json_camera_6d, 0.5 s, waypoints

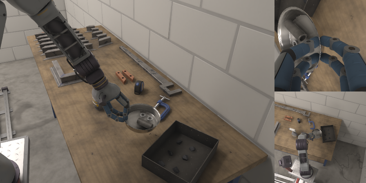R -53 94 915, 51 77 38, -86 43 28, 0, tips 17 -6 146, 18 6 146, -18 6 146, -18 -7 146. Base. Camera 1623, 0 -84 -55
{"arm": {"position": [-0.053, 0.094, 0.915], "rotation": [-0.047, 0.467, -0.883, -0.858, 0.434, 0.275], "gripper": 0.000, "thumb": [0.017, -0.006, 0.146], "index": [0.018, 0.006, 0.146], "middle": [-0.018, 0.006, 0.146], "ring": [-0.018, -0.007, 0.146]}, "base": [0.000, 0.000, 0.000]}

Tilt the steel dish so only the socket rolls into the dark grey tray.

{"arm": {"position": [0.041, 0.119, 0.875], "rotation": [0.129, 0.460, -0.878, -0.834, 0.529, 0.155], "gripper": 0.000, "thumb": [0.018, 0.024, 0.127], "index": [0.017, -0.034, 0.116], "middle": [-0.019, -0.031, 0.120], "ring": [-0.019, 0.034, 0.113]}, "base": [0.000, 0.000, 0.000]}
